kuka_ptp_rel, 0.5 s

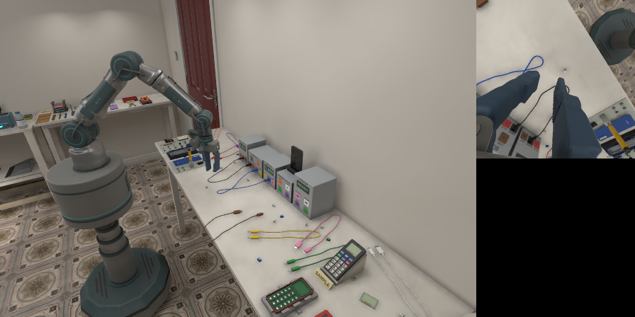R joints 32 41 96 0 44 -63, 526 -309 121, 0 0 -100, -51 86 0, 30. Torso joints 224. Base. Camera 118 -1398 776, 41 78 -47, 87 -49 -5

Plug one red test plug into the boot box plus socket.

PTP_REL {A1 -0.03, A2 0.09, A3 -0.13, A4 -0.02, A5 0.06, A6 0.04}
SET_base({forward -21.7, left 20.1, turn_left 0.11})
